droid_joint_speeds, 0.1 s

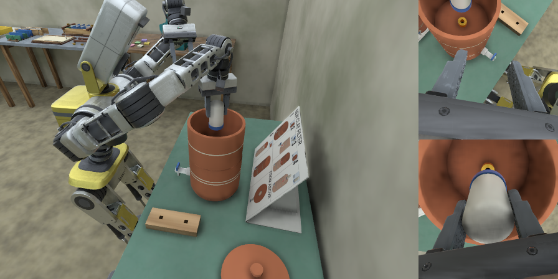R joints 125 13 -97 74 123 -101 -52, 440 -31 1167, 0 0 -100, -92 -40 0, 47. L joints 131 52 -71 110 -48 85 8, 306 100 1284, 23 -58 -78, -93 -37 0, 50. Torso joints 390. Base. Camera 505 -735 1585, -10 79 -60, 99 13 1

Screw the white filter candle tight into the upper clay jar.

[-0.06, 0.03, -0.01, 0.11, -0.04, 0.08, 0.05, 0.62, 0.00, 0.00, 0.00, 0.00, 0.00, 0.00, 0.00, 0.55, -0.001, 0.000, 0.000, 0.00]
